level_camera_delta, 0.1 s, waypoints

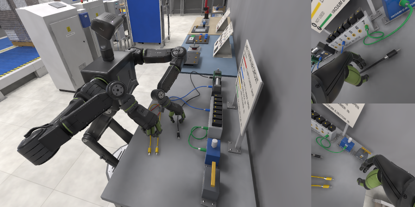R -59 503 462, 0 100 0, 93 0 -37, 24, tips 16 27 124, 24 66 125, 6 66 125, -10 40 66, -21 39 59. L 77 732 753, 0 100 0, -100 0 3, 26, tips 15 -27 124, 24 -70 125, 6 -67 125, -10 -40 66, -21 -39 59. Base. Camera 749, -5 61 79, 100 8 0

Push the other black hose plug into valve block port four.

R500500500500500500499t500500500i500500500m501501500r500500500l500500500 L500500500501499501499t500501500i500503501m500500500r500500500l500500500 B500500500
